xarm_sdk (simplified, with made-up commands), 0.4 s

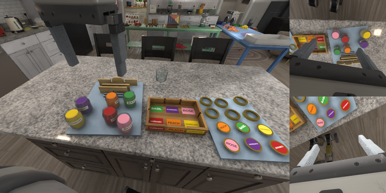R 355 -305 251, 0 1 -100, 0 -100 -1, 110. L 280 195 323, 0 0 -100, 0 100 0, 110. Base. Head 20 42. Camera 118 29 425, 69 25 -67, 35 -94 0
right.set_servo_cartesian([355.1, -305.3, 251.3, -179.6, 0.1, 0.0])
right.set_gripper_position(850)
left.set_servo_cartesian([280.1, 195.3, 323.1, -180.0, 0.0, -180.0])
left.set_gripper_position(850)
base.move(0.0, 0.0, 0.0)
head.move(20.2, 42.5)

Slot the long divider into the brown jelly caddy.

right.set_servo_cartesian([356.8, -329.6, 248.1, -180.0, 0.0, -0.1])
left.set_servo_cartesian([280.1, 195.4, 323.2, -180.0, 0.0, -180.0])
base.move(-0.2, 0.0, 0.0)
